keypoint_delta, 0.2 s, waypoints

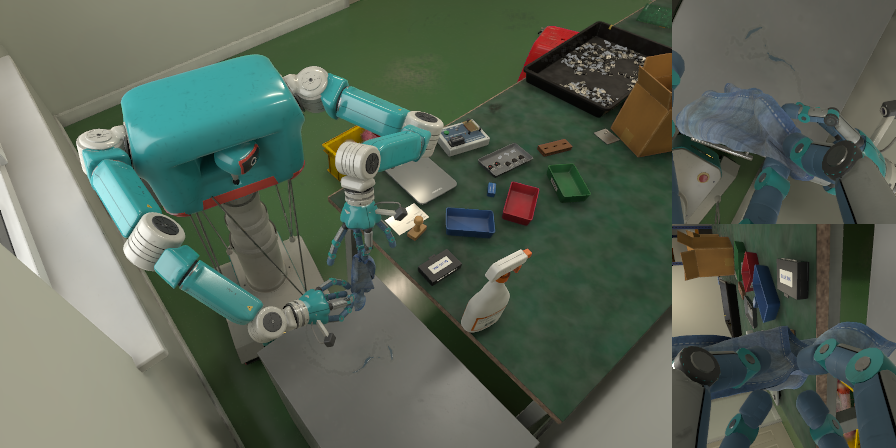R -21 908 495, 80 35 49, -58 65 48, 26, tips 0 -20 123, 20 0 123, 0 20 123, -20 0 123. L 16 786 535, 2 91 -41, 40 -38 -83, 0, tips 0 9 125, 75 0 122, 0 -3 127, -75 0 122. Camera 1756, -4 79 62, 100 5 0

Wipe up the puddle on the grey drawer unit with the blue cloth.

R500500500503497498497503502t500500500i500500500m500500500r500500500 Lt500468474i501500500m500546455r500500500
